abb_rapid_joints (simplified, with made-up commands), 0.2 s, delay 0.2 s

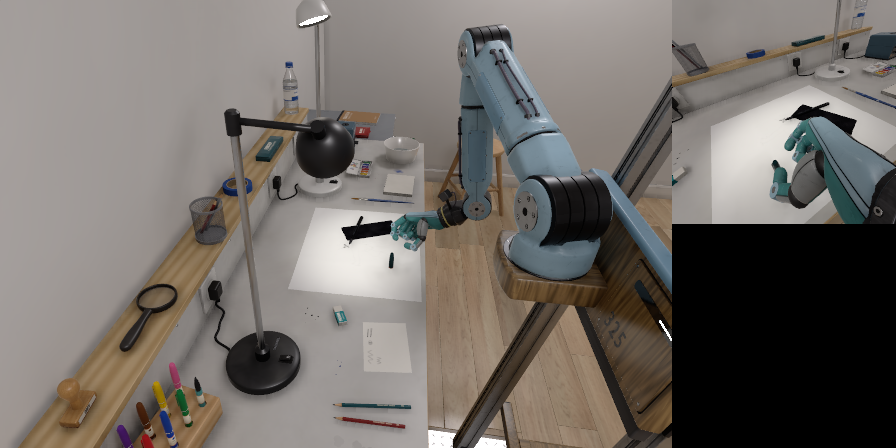R joints 72 60 -7 131 -68 -65 49, 472 -380 74, 50 49 -71, 70 -71 0, 16, tips 17 25 107, 17 69 107, 6 44 74, -10 40 66, -21 39 59. Torso joints 699. Camera 490 653 808, 13 -83 -55, -99 -16 0
MoveAbsJ [71.9,60.1,-6.6,131.2,-68.3,-64.6,48.8], v10, fine, tool0;
g_MoveTo 16.2;
Set_thumb [16.8,24.9,106.5];
Set_index [17.1,68.8,107.3];
Set_middle [6.3,43.5,74.2];
Set_ring [-9.7,39.9,65.8];
Set_little [-21.0,39.1,59.4];
Set_torso [699.2];

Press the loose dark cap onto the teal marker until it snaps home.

MoveAbsJ [72.2,63.4,-6.8,129.0,-67.2,-65.0,47.2], v80, fine, tool0;
g_MoveTo 16.0;
Set_index [17.0,68.9,107.3];
Set_middle [6.3,43.5,74.3];
Set_ring [-9.7,40.0,65.3];
Set_little [-21.6,39.0,59.2];
